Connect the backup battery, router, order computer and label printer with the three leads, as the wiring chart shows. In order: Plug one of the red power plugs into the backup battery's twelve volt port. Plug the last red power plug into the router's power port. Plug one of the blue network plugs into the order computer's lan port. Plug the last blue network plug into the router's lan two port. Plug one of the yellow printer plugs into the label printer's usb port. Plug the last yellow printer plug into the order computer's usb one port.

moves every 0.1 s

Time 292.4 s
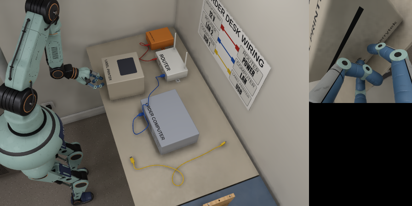C556 R429808495579558521444581484033t500528602i520511647m480511646e389684485

R508502502501500498500
R510500502
R510500502
R512499504
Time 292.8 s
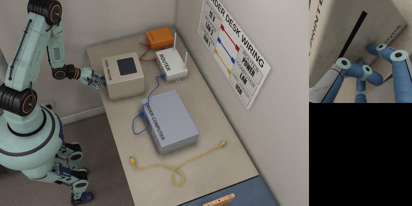C556 R432808495579557522445582484034t500528602i519513646m480513646e391685485

R517500506i502498501
R522502507i503494502m500495501
R525502508i505489502m499490501
R525502508i504487502m498485501
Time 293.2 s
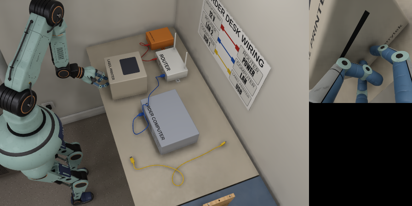C556 R436808496578558522444581484036t500528602i519517647m482516646e395685483

R525501507i503486501m498485501
R522501507i501485499m498486500
R520501507
R515500505i499499497m496500499
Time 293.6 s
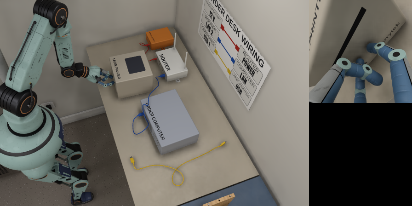C556 R443808498579558522444581484031t500528602i520509648m482509647e398685481

R509500503i500503497m493504498
R499500501i500505497m493505498
R492501499i499504499m492504500
R492501498500500500500i500501501m498501501
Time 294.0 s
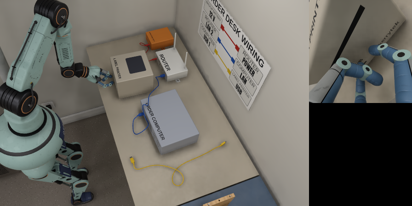C556 R442808498579557522445582485037t500528602i520514644m476514645e398685482

R496500498i500498502m503498501
Rm505497501
hold
hold
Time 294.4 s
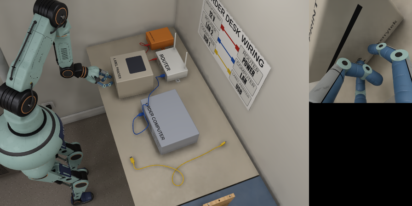C556 R441808498579557522445582485034t500528602i520512646m479512646e397685482

R496498499499499500500i500499500
R492493498500499500500
R490473496504503499500
R491452495508509497500
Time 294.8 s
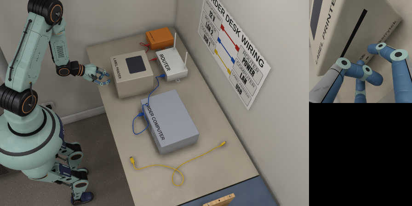C556 R438800496580556522445583489034t500528602i520511646m480511646e394681479

R495448491513519497500
R501456487516528497500
R505469483516533498500
R507479480515535500500
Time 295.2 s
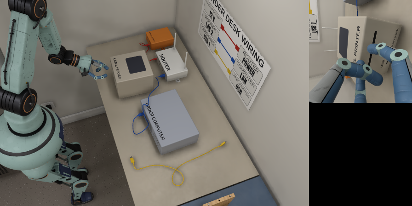C556 R438783489586551499452582530034t500528602i520511646m480511646e385667469

R507486478515535501500
R508490476514536502500
R509493474514536502500
R509495473514536502500
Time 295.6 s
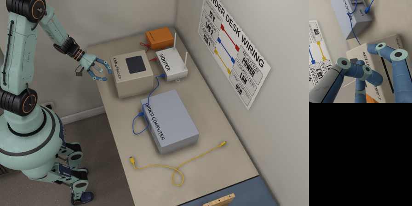C556 R442779478575557467476570567034t500528602i520511646m480511646e386664464

R509496472513535502500
R510496472513535502500
R510497471513536501500
R510498471512535501500
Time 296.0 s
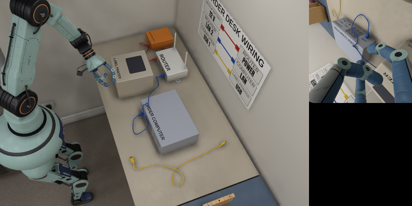C556 R445778464550568446516555582034t500528602i520511646m480511646e392662457

R510498470512535501500
R510499469512535501500
R511499468511536500500
R511499468511536500500
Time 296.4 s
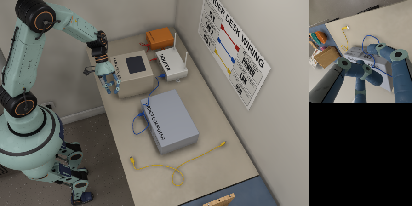C556 R449777450518578441558541571034t500528602i520511646m480511646e398661449

R511499468511535499500
R512499467510535499500
R512499465510536499500
R512500465510536498500
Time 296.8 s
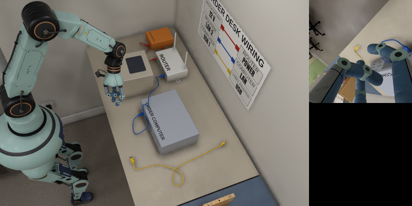C556 R453777436489587453588530536034t500528602i520511646m480511646e405661438

R513500464510536498500
R513500463510535498500
R513500461510535497500
R514500460509536496500
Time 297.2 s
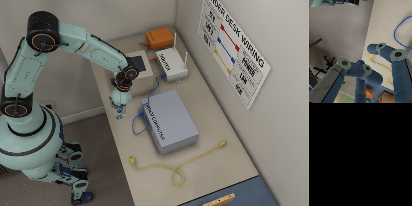C556 R459778420473594478596525489034t500528602i520511646m480511646e410661426

R515500460509536496500
R516500458510536496500
R517501455510535495500
R517502454509535495500
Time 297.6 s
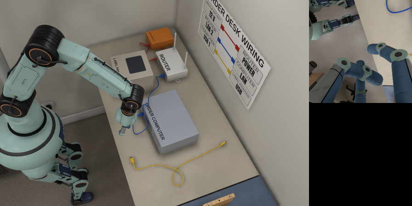C556 R466778402475597507579525443034t500528602i520511646m480511646e414663412

R517503452510535495500
R517506452510534495500
R517517454510532496500
R515531460510528499500
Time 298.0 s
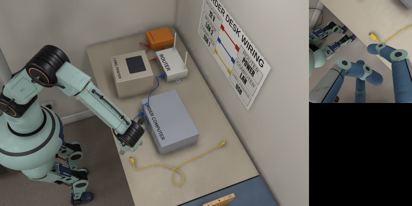C556 R474783382490594532544533416034t500528602i520511646m480511646e418668396

R510548474508518503500
R505558491506506506500
R501552500504501506500
R500537501502500504500
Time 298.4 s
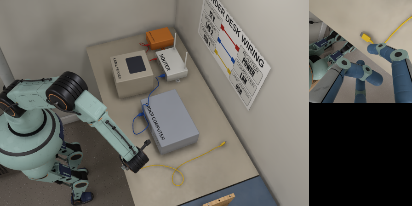C556 R476805378486590541531544415034t500528602i520511646m480511646e430685384

R499519501500500502500
R499506501
hold
hold
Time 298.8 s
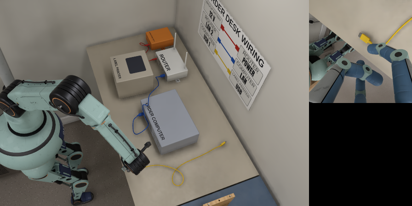C556 R475808378485590541531544415034t500528602i520511646m480511646e432689383

R501507498t500490512i500500492m500500492
R501513496500500499500t500463527i503502489m497502489
R501515496t500453526i503502490m497502490
R501514498t500466515i502501493m498501493
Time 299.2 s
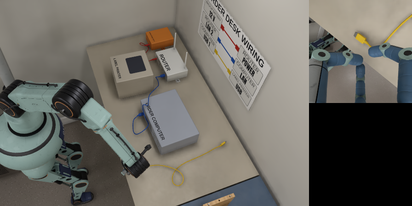C556 R476813376486590541531543415024t500489630i521512635m479512635e434692382

R500512500500500501500t500481506
R500510500t500493501
R500506500t500495502
Rt500498500
